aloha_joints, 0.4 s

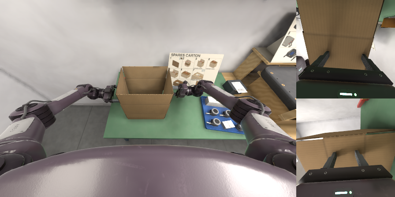R joints 53 35 -78 44 -51 77 100, 544 -138 927, 0 100 0, 0 0 -100, 59. L joints 51 42 -80 50 -42 80 16, 525 173 924, 0 -100 1, 100 0 1, 104. Torso joints 789. Base. Head 0 57. Camera 125 1 1486, 54 0 -84, 0 -100 0
[0.899, 0.737, -1.401, 0.879, -0.733, 1.391, 0.277, 0.95, 0.929, 0.616, -1.357, 0.765, -0.893, 1.350, 1.743, 0.54, 0.789, 0.000, 0.000, 0.000, -0.001, 1.000]

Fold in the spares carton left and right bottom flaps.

[1.105, 0.928, -1.520, 1.097, -0.783, 1.307, 0.218, 1.00, 1.014, 0.750, -1.420, 0.896, -0.918, 1.338, 1.665, 0.18, 0.789, 0.000, 0.000, 0.000, -0.001, 1.000]
